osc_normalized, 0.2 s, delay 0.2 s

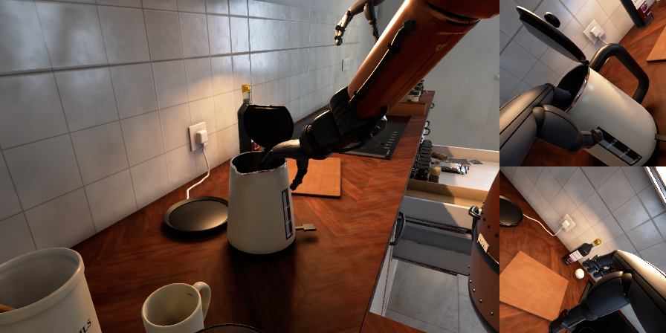R 514 -168 419, 0 0 -100, 100 0 0, 81, tips 13 -10 103, 18 89 104, 3 90 105, -11 90 102. L 554 192 160, 22 -11 -97, -97 10 -23, 29, tips 13 -19 105, 18 -61 105, 3 -60 105, -11 -65 102. Camera 306 717 422, 49 -79 -37, -86 -52 -5

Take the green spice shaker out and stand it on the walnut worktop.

[0.000, 0.000, 0.000, 0.000, 0.000, 0.000, -1.00, 0.000, 0.000, 0.000, 0.000, 0.000, 0.000, 0.000, 0.000, 0.000, 0.000, 0.000, 0.000, 0.029, 0.000, 0.132, 0.024, 0.048, -0.006, -0.29, 0.000, 0.000, 0.000, 0.000, 0.000, 0.000, 0.000, 0.000, 0.000, 0.000, 0.000, 0.000]
